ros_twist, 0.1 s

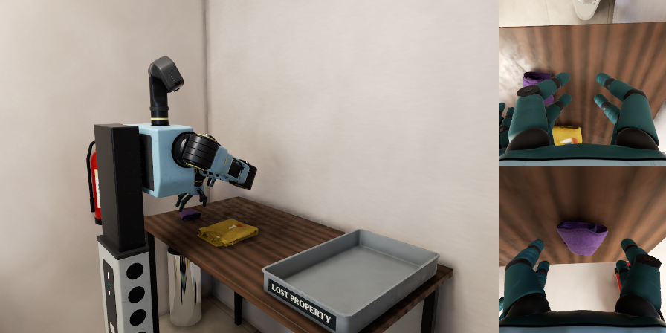R 312 254 79, 3 45 -89, -100 7 0, 108, tips 18 -62 131, 19 62 131, -19 62 131, -19 -62 131. L 456 353 136, 0 0 -100, 100 -3 0, 36, tips 18 26 131, 19 -26 131, -19 -26 131, -19 26 131. Base. Camera -481 -1139 562, 63 76 -18, 77 -64 0

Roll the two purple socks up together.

right_twist: {linear: {x: -0.002, y: 0.005, z: 0.004}, angular: {x: 0.00, y: 0.00, z: 0.00}}
right_gripper: {position: 0.108}
right_thumb: {thumb_x: 0.000, thumb_y: 0.000, thumb_z: 0.000}
right_index: {index_x: 0.000, index_y: 0.000, index_z: 0.000}
right_middle: {middle_x: 0.000, middle_y: 0.000, middle_z: 0.000}
right_ring: {ring_x: 0.000, ring_y: 0.000, ring_z: 0.000}
left_twist: {linear: {x: 0.003, y: -0.001, z: -0.002}, angular: {x: 0.00, y: 0.00, z: 0.00}}
left_gripper: {position: 0.036}
left_thumb: {thumb_x: 0.000, thumb_y: 0.000, thumb_z: 0.000}
left_index: {index_x: 0.000, index_y: 0.000, index_z: 0.000}
left_middle: {middle_x: 0.000, middle_y: 0.000, middle_z: 0.000}
left_ring: {ring_x: 0.000, ring_y: 0.000, ring_z: 0.000}
cmd_vel: {linear: {x: 0.000, y: 0.000}, angular: {z: 0.00}}
